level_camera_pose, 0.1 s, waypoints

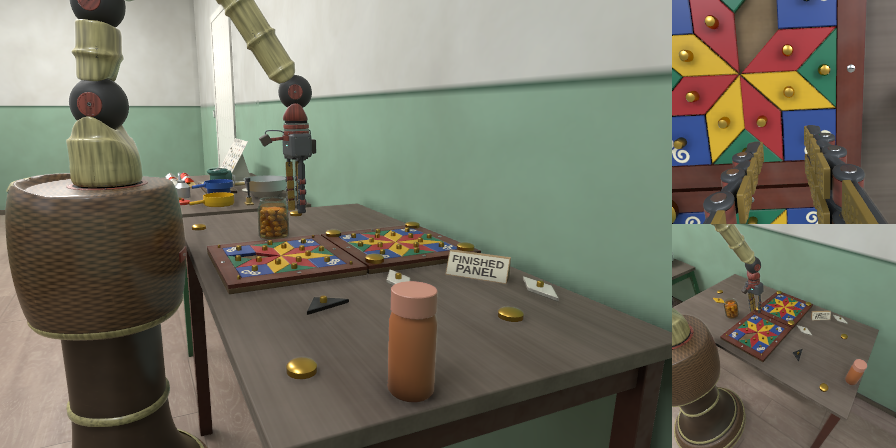R -97 233 1218, 1 100 0, -37 0 93, 36. Base. Camera 371, 0 23 97, 100 0 0
R476558555501600500463500593036 B500500500

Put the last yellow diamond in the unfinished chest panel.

R474554561500600500462500593037
